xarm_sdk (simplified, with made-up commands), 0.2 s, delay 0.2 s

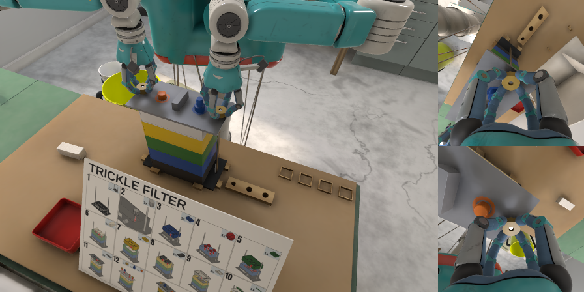R 322 -192 291, 1 1 -100, -55 -84 -1, 24, tips 0 -18 123, 19 0 122, 0 19 122, -19 0 122. L 398 5 291, 1 -1 -100, 46 89 0, 24, tips 0 19 122, 19 0 122, 0 -19 122, -19 0 123. Base. Camera 860 -15 702, -65 3 -76, -1 100 5
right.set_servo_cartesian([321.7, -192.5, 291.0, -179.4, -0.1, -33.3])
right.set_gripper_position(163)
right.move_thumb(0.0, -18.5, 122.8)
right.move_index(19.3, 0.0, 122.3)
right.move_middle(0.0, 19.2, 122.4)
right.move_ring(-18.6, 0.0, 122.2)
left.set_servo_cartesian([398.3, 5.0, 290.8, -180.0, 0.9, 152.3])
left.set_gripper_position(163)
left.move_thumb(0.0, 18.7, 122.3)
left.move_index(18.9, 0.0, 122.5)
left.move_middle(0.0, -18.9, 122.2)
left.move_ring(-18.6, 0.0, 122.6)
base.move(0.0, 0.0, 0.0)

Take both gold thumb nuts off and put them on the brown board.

right.set_servo_cartesian([321.7, -192.8, 295.4, -179.5, 0.0, -27.3])
right.set_gripper_position(64)
right.move_thumb(0.0, -12.5, 120.8)
right.move_index(12.3, -1.0, 120.3)
right.move_middle(0.0, 11.2, 119.5)
right.move_ring(-12.6, -1.0, 120.2)
left.set_servo_cartesian([398.2, 4.8, 294.9, -179.9, 0.8, 158.3])
left.set_gripper_position(62)
left.move_thumb(0.0, 13.7, 120.3)
left.move_index(10.9, 0.0, 119.5)
left.move_middle(0.0, -11.9, 120.2)
left.move_ring(-10.6, 0.0, 119.6)
